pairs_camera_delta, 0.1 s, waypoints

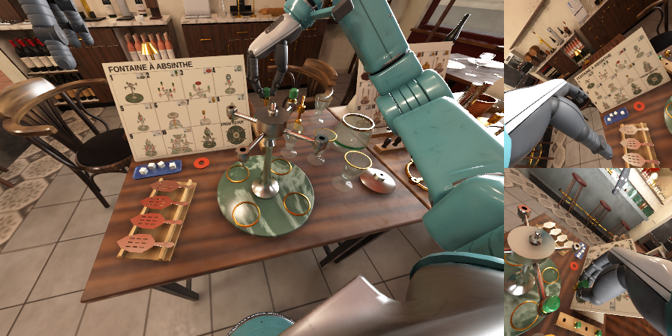R 33 -186 404, 2 69 73, -100 4 -1, 9, tips 15 31 124, 24 57 126, 6 54 126. L -224 -155 210, 0 67 74, 45 66 -60, 96, tips 15 12 123, 21 -106 124, 4 -106 125. Base. Camera 424, 0 -67 -74

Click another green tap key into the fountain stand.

R: position x=+14 y=+1 z=-51 rotation rx=+0.0 ry=+1.7 rz=+3.6 grip=-9 thumb thumb_x=+0 thumb_y=+10 thumb_z=-3 index index_x=-2 index_y=-7 index_z=-2 middle middle_x=+0 middle_y=-6 middle_z=-2 | L: position x=+0 y=+0 z=+0
